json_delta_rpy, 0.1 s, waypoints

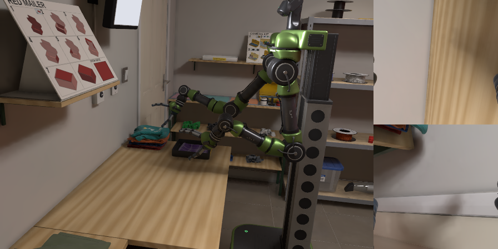R 779 -312 132, 85 31 -43, 46 -6 88, 126, tips 0 -75 146, 12 74 146, -12 74 146. L 498 208 130, 93 -19 -32, -33 0 -94, 126, tips 0 75 146, 12 -74 146, -12 -74 147. Base. Camera 239 1807 678, 16 -95 -27, -98 -17 4

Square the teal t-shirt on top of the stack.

{"right": {"position": {"x": -36.6, "y": -6.0, "z": 12.1}, "rotation": {"roll": 0.4, "pitch": 0.2, "yaw": 0.7}, "thumb": {"thumb_x": 0.0, "thumb_y": 0.1, "thumb_z": 0.1}, "index": {"index_x": 0.0, "index_y": 0.1, "index_z": -0.2}, "middle": {"middle_x": 0.0, "middle_y": -0.1, "middle_z": 0.1}}, "left": {"position": {"x": 0.1, "y": 0.1, "z": -0.1}, "rotation": {"roll": -0.1, "pitch": 0.7, "yaw": -0.2}, "thumb": {"thumb_x": 0.0, "thumb_y": -0.8, "thumb_z": 0.0}, "index": {"index_x": 0.0, "index_y": 0.1, "index_z": 0.1}, "middle": {"middle_x": 0.0, "middle_y": 0.4, "middle_z": -0.6}}, "base": {"forward": 0.4, "left": 0.0, "turn_left": 0.0}}
